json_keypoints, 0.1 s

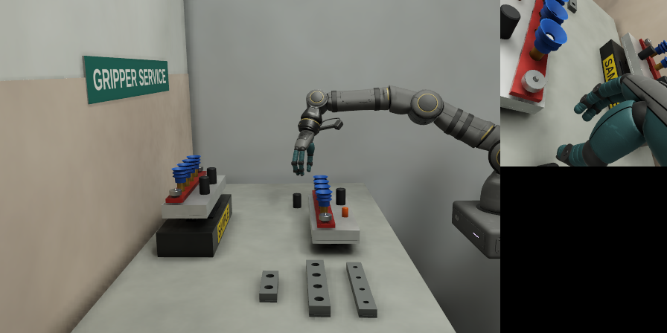R 630 3 123, -1 0 -100, 51 86 0, 39, tips 12 14 104, 20 65 106, 6 65 105. Base. Camera 657 1385 413, 9 -98 -20, -100 -9 -3
{"arm": {"points": [631.2, 3.0, 243.2, 615.2, -22.1, 123.3, 645.3, 28.2, 123.1], "thumb": [12.3, 13.8, 104.5], "index": [19.7, 64.7, 105.7], "middle": [5.8, 65.2, 105.1]}, "base": [0.0, 0.0, 0.000]}

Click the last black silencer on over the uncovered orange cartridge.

{"arm": {"points": [648.3, -25.7, 209.5, 630.5, -48.4, 89.4, 666.6, -2.5, 89.6], "thumb": [12.4, 13.5, 104.5], "index": [19.7, 64.8, 105.7], "middle": [5.8, 65.3, 105.0]}}
